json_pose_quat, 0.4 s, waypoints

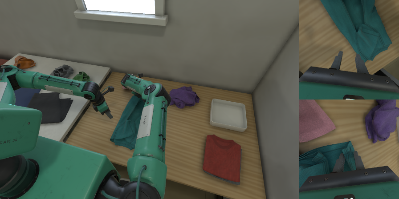R 726 -59 34, 17 -56 -81, -11 -83 55, 28. L 486 111 113, 5 -21 -98, -71 -69 11, 38. Base. Camera 59 -304 871, 60 22 -77, 28 -96 -5
{"right": {"position": [0.726, -0.059, 0.034], "rotation": [0.294, 0.950, -0.029, 0.099], "gripper": 0.028}, "left": {"position": [0.486, 0.111, 0.113], "rotation": [0.086, 0.918, -0.383, 0.063], "gripper": 0.038}, "base": [0.000, 0.000, 0.000]}

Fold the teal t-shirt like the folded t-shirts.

{"right": {"position": [0.726, -0.023, 0.039], "rotation": [0.258, 0.961, -0.025, 0.098]}}
